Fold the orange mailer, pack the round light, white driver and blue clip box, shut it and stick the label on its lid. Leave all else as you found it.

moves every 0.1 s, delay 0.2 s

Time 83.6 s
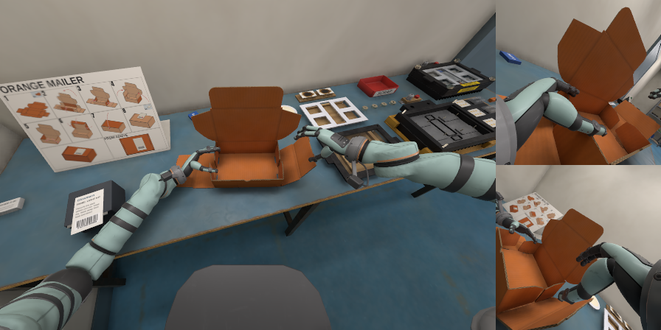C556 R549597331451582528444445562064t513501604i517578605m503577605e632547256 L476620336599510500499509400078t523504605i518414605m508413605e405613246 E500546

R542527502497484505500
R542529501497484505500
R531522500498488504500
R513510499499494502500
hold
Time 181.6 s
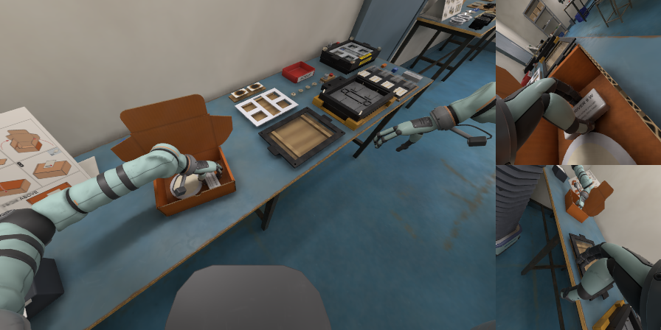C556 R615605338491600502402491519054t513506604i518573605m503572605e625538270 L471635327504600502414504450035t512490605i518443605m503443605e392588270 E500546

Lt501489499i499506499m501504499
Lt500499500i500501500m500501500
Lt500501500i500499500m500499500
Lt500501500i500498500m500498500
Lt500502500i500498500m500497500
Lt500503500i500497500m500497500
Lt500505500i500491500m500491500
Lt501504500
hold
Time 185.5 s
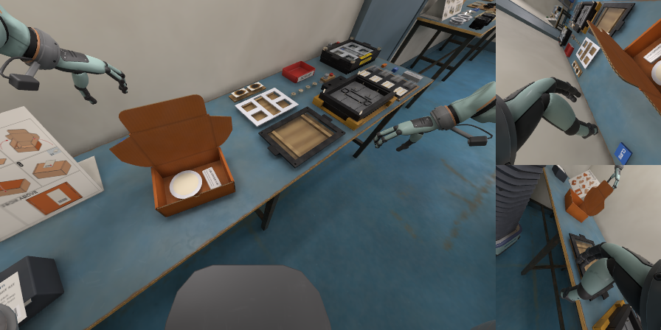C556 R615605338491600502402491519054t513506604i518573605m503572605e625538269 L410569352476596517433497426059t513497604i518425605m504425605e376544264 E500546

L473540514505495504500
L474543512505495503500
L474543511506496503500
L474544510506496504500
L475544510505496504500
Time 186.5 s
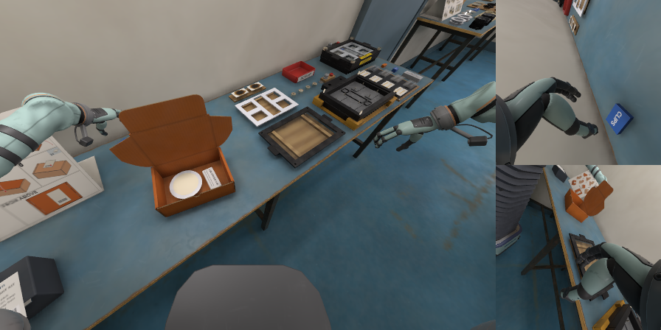C556 R615605338491600502402491519054t513506604i518573605m503572605e625538269 L381613366463589527446503416059t513497604i518425605m504425605e378568263 E500546

L492516502
L499503500501499501500
L501499499
hold
hold
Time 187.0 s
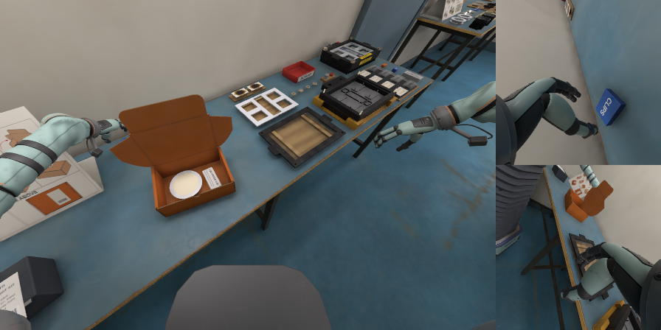C556 R615605338491600502402491519054t513506604i518573605m503572605e625538269 L376622369459586530448505415059t513497604i518425605m504425605e381573264 E500546

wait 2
L501498499
hold
L501498498
hold
L500498499
L500501499
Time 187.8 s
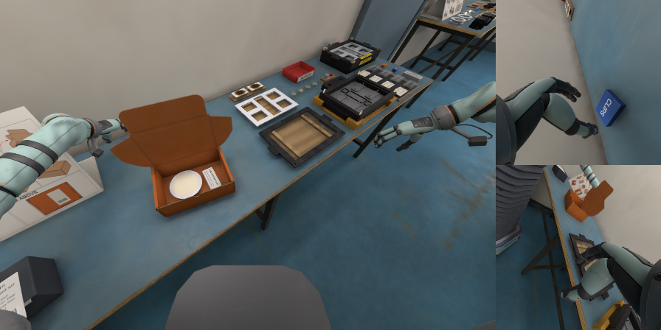C556 R615605338491600501402491519054t513506604i518573605m503572605e625538269 L376622368459586530448505415059t513497604i518425605m504425605e380573264 E500546

L501517498500501500500
L502532497500502500500
L501527497
L500514498
L500508499
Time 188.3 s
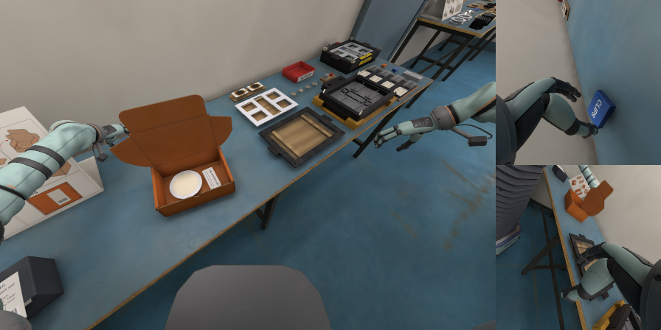C556 R615605338491600501402491519054t513506604i518573605m503572605e625538269 L376631368460587530447505415059t513497604i518425605m504425605e383578265 E500546

L500506499
L501503499
hold
hold
Lt500495500i500504500m500503500
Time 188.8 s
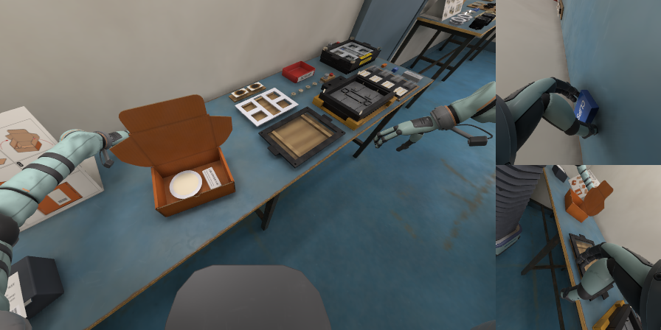C556 R615605338491600502402491519054t513506604i518573605m503572605e625538269 L376636368460586530447505416059t513497604i518425605m504425605e384580265 E500546

Lt500493500i500507500m500505500
hold
Lt501494500i500506500m500505500
Lt501494500i500505500m500505500
Li500505500m500505500
Lt500496500i500505500m500505500
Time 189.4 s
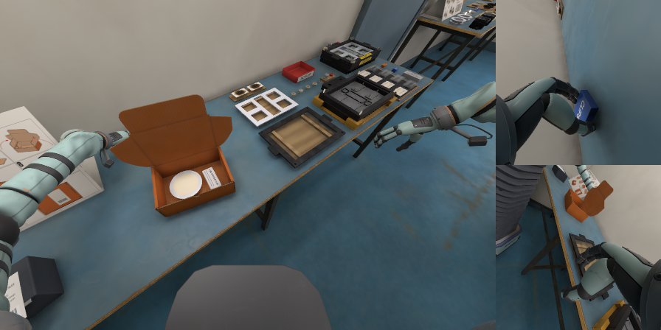C556 R615605338491600501402491519054t513506604i518573605m503572605e625538269 L376636368460586530447505416046t512490604i518432605m504431605e384580265 E500546

Lt501500500i500500501m500499500
Lt501492500i500504500m500501500
Lt501484498i500508499m500503499
Lt501479497i500512498m500506499
Lt501481497
Lt502481496i500514497m500508498
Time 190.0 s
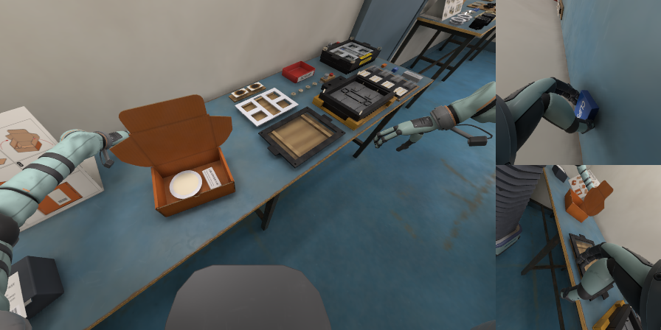C556 R615605338491600502402491519054t513506604i518573605m503572605e625538269 L376636368460586530447505416040t512487604i518435605m504434605e384580265 E500546

L500494498
L500487498
L500470499t501484497i499511498m500506499
L500458499t501486498i499509499m500505500
L501470499
L501489499m500505499
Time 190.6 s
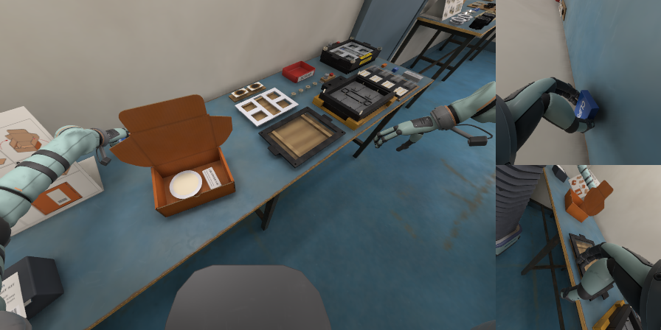C556 R615605338491600501402491519054t513506604i518573605m503572605e625538269 L376627368460586530447505415039t513487604i518436605m504435605e381574264 E500546

hold
hold
hold
L508483485
L517467472
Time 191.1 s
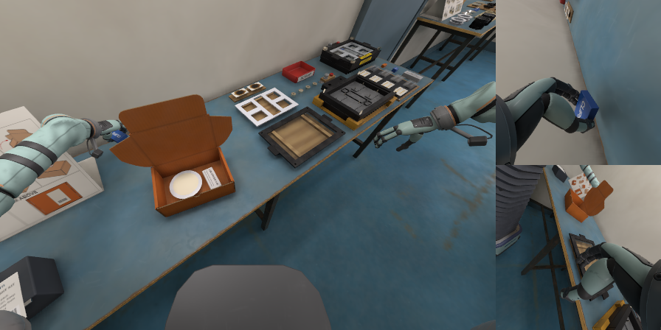C556 R615605338491600501402491519054t513506604i518573605m503572605e625538269 L377622368460586530447505415040t513487604i518435606m503435605e380573264 E500546

L520462467t501485498i500510498
L521463467t501483497i500512498m500506499
L521464468t501481496i500513497
L520464468499501499500t501480496m500507499
L520464467
